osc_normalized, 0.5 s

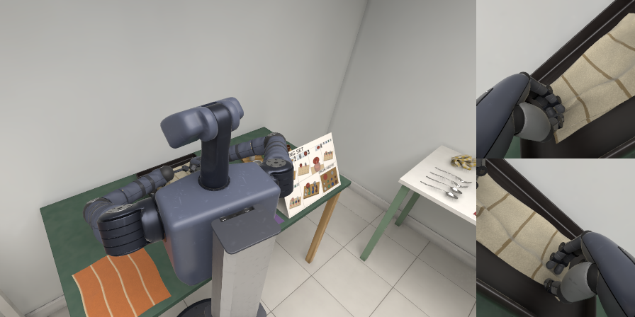R 638 -173 823, 15 4 -99, 96 24 16, 13, tips 15 33 124, 24 61 126, 7 60 126, -10 40 66, -22 39 59. L 620 13 829, 16 1 -99, -99 -6 -16, 0, tips 16 -44 121, 23 -56 124, 6 -56 124, -10 -40 64, -21 -39 57. Base. Camera -408 223 1760, 68 -43 -59, -49 -87 7

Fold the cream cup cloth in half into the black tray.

[0.035, 0.001, 0.000, 0.000, 0.000, 0.000, 0.73, 0.000, 0.000, 0.000, 0.000, 0.000, 0.000, 0.000, 0.000, 0.000, 0.000, 0.000, 0.000, 0.000, 0.000, 0.000, 0.013, 0.000, -0.036, 0.000, 0.000, 0.000, 0.73, 0.000, 0.000, 0.000, 0.006, -0.005, -0.003, -0.001, -0.007, 0.000, 0.000, 0.000, 0.000, 0.000, 0.000, 0.000, 0.000, 0.000, 0.000]
